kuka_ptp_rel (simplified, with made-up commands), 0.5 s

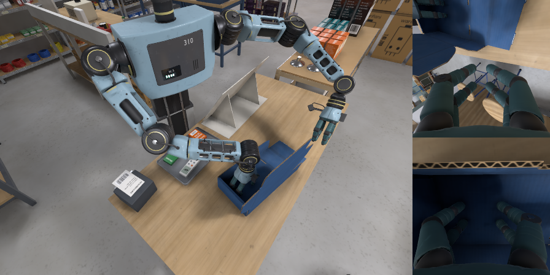R joints 42 -7 -67 56 36 -82 -40, 436 63 817, 0 0 -100, -11 99 0, 54, tips 19 -35 131, 19 34 131, -19 36 131, -19 -34 131. L joints 57 75 -80 76 127 -54 -96, 496 396 945, 28 -54 -80, -14 80 -59, 16, tips 19 16 131, 19 -16 131, -19 -16 131, -19 16 131. Torso joints 805. Base. Camera 714 -245 1566, -59 32 -74, 53 85 -6

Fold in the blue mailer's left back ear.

R: PTP_REL {A1 -0.36, A2 -0.63, A3 -0.23, A4 -2.11, A5 -0.27, A6 1.62, A7 -0.58}
R: GRIP(29.7)
R: SET_thumb({thumb_x -0.3, thumb_y 12.1, thumb_z -1.3})
R: SET_index({index_x 0.0, index_y -20.3, index_z -3.6})
R: SET_middle({middle_x 0.0, middle_y -20.4, middle_z -3.3})
R: SET_ring({ring_x 0.0, ring_y 18.4, ring_z -3.7})
L: PTP_REL {A1 -0.43, A2 -19.99, A3 0.87, A4 -20.86, A5 -2.56, A6 -4.17, A7 -7.56}
L: GRIP(15.4)
